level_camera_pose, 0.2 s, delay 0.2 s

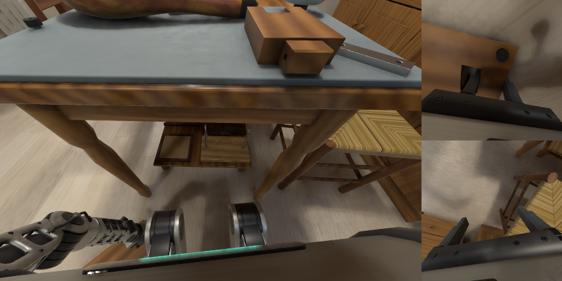R 566 252 107, 0 100 0, -50 0 87, 109. L -323 864 55, 0 100 0, 75 0 66, 44. Base. Head -5 53. Camera 880, 0 80 60, 100 0 0
R642563277500600500450500587109 L419716264500600500575500566044 B500500500 E500500

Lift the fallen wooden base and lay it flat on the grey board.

L418711264503600503574496567034
